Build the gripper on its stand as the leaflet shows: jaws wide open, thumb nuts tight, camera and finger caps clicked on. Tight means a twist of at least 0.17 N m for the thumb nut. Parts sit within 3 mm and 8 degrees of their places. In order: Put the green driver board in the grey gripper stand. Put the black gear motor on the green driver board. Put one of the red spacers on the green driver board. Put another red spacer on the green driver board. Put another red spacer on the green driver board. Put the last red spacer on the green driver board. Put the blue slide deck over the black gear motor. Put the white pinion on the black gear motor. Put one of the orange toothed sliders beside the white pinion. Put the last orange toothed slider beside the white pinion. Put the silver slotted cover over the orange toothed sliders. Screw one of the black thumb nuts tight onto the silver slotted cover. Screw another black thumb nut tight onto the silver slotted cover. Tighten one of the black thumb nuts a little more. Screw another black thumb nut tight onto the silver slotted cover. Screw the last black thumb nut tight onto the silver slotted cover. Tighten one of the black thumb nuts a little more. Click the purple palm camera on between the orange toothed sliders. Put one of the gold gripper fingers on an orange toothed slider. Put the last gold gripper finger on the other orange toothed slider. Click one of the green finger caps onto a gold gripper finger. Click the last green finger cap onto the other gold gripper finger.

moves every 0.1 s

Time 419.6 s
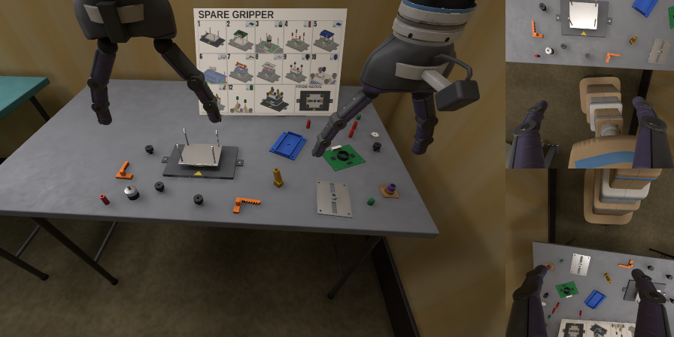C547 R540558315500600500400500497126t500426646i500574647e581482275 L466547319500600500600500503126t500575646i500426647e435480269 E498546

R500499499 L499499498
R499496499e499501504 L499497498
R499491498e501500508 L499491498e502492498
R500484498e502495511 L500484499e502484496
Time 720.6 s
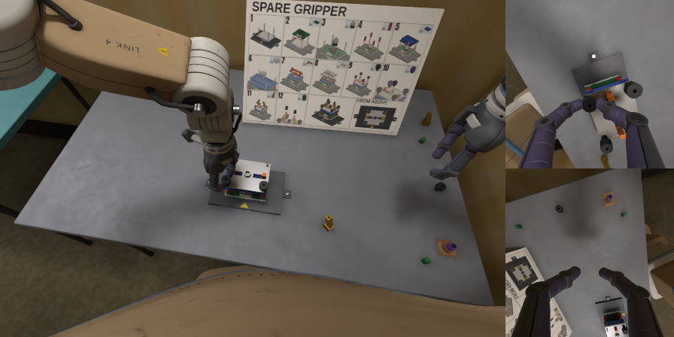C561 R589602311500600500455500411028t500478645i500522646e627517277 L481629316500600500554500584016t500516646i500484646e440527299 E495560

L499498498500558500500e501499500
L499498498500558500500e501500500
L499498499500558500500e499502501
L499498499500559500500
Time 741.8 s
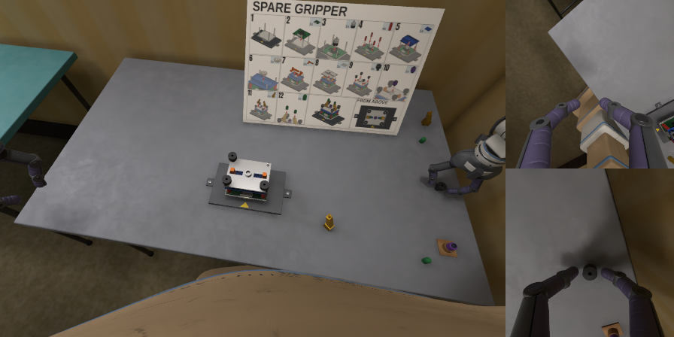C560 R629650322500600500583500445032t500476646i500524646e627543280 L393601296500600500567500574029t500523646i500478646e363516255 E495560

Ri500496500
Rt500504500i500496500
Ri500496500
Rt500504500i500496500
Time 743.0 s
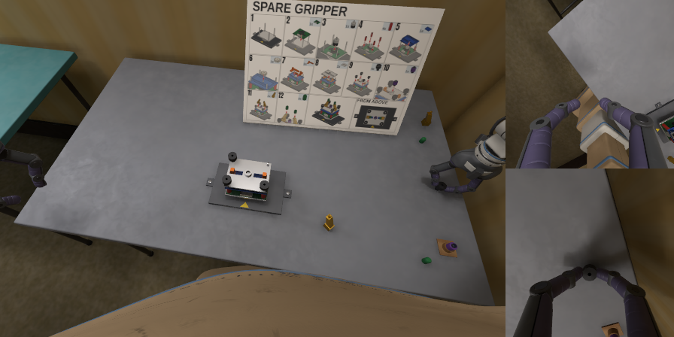C560 R629650322500600500583500445016t500483645i500516645e627543280 L393601296500600500567500574029t500523646i500478646e363516255 E495560

hold
R493487499500498500500t500515494
R485476500500495500500
R469476501500492500500
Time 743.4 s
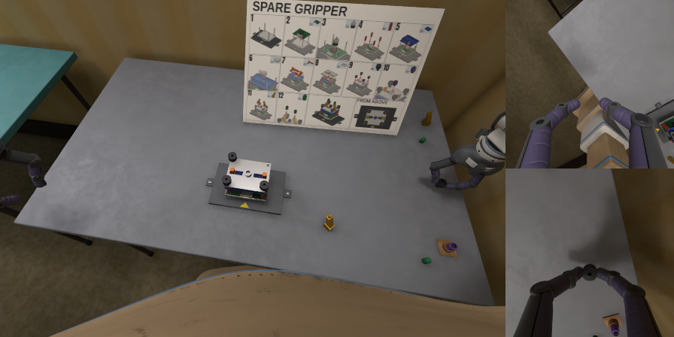C560 R625644322500600500586500448016t500484645i500516646e628541279 L393601296500600500567500574029t500523646i500478646e363516255 E495560

R454484502500489500500
R445487503500488500500
R444488502500488500500
R443488502499487500500e481494524
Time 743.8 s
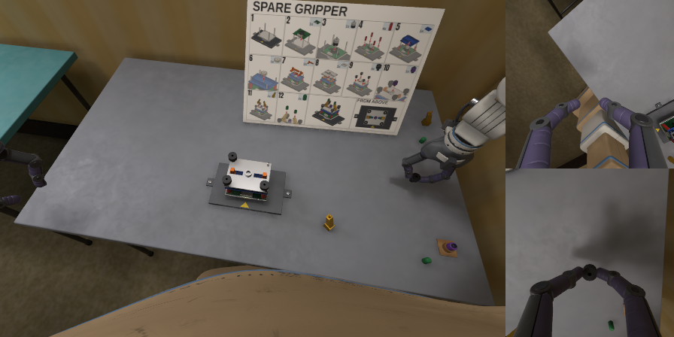C560 R603639323500600501593500464016t500484645i500516646e626539284 L393602296500600500567500574029t500523646i500478646e363516255 E495560

R443488502499487500500e476492528
R442487502500487500500
R444487502500488501500
R444488502499488501500
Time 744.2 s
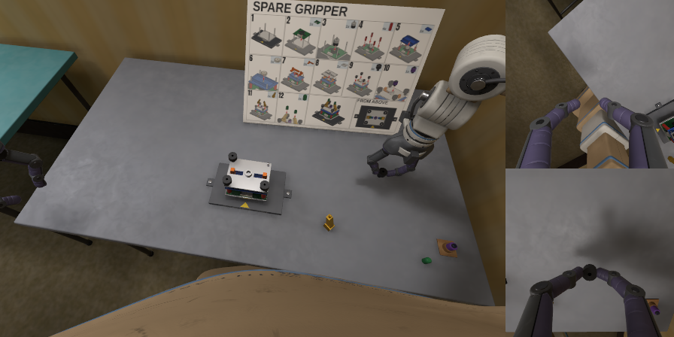C560 R579635325500600500598500482016t500484645i500516646e616536295 L393602296500600500567500574029t500523646i500478646e363516255 E495560

R444488502499488501500
R444488502500488501500
R444488502500488500500
R445488502500488500500
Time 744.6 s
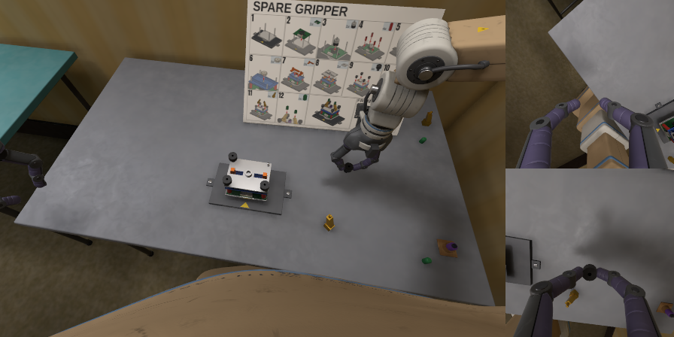C560 R555630326500600500600500499016t500484645i500516646e600535305 L393602296500600500567500574029t500523646i500478646e363516255 E495560

R444488503500487501500
R445488502500487501500
R445488502500488500500
R444488502500488500500e445491509
